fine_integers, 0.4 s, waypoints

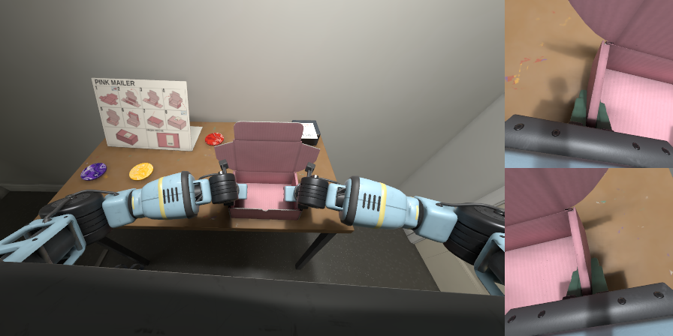R 510 -133 805, 50 1 -87, 2 -100 0, 10. L 506 97 805, 49 1 -87, 2 -100 1, 9. Base. Camera 154 5 1372, 65 4 -76, 6 -100 0
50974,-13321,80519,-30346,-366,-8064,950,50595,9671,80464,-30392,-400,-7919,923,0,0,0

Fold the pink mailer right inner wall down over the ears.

51274,-13300,78609,-30336,-351,-8063,774,50633,9666,79961,-30403,-353,-7995,780,-5,0,1
